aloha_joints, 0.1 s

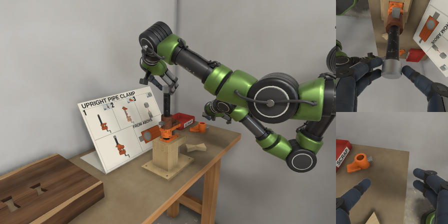R joints 8 9 123 -44 -89 152, 462 -454 145, -28 -72 -63, -95 31 7, 74, tips 0 -46 145, 12 45 147, -12 45 147. L joints -26 75 41 34 -75 -168, 695 -240 340, -33 -52 -79, 85 -53 0, 34, tips 0 26 145, 12 -25 147, -12 -24 147. Torso joints 495. Base. Camera 611 558 528, 9 -94 -33, -100 -10 1
[-0.454, 1.313, 0.724, 0.589, -1.313, -2.930, 0.27, 0.000, 0.026, 0.145, 0.012, -0.025, 0.147, -0.012, -0.024, 0.147, 0.131, 0.160, 2.140, -0.766, -1.558, 2.657, 0.59, 0.000, -0.046, 0.145, 0.012, 0.045, 0.147, -0.012, 0.045, 0.147, 0.495, 0.000, 0.000, 0.000]

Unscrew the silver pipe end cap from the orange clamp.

[-0.455, 1.313, 0.722, 0.589, -1.313, -2.929, 0.18, 0.000, 0.017, 0.143, 0.012, -0.017, 0.145, -0.012, -0.016, 0.145, 0.132, 0.160, 2.140, -0.766, -1.558, 2.657, 0.59, 0.000, -0.046, 0.146, 0.012, 0.045, 0.147, -0.012, 0.045, 0.147, 0.495, 0.000, 0.000, 0.000]
